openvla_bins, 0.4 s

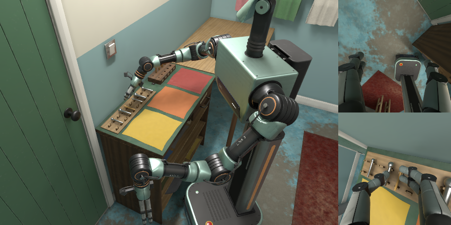R -257 -96 1520, -53 78 34, 7 -36 93, 20, tips 0 -19 146, 12 18 146, -12 18 146. L -100 363 1005, -1 76 65, -24 -64 73, 126, tips 0 75 145, 12 -74 147, -12 -74 147. Base. Camera 1828, 1 -75 -66

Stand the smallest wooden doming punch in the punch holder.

132 141 130 142 179 105 41 128 128 128 128 128 128 128 128 128 128 128 128 128 128 128 255 128 128 128 128 128 128 128 128 128 128 128 128
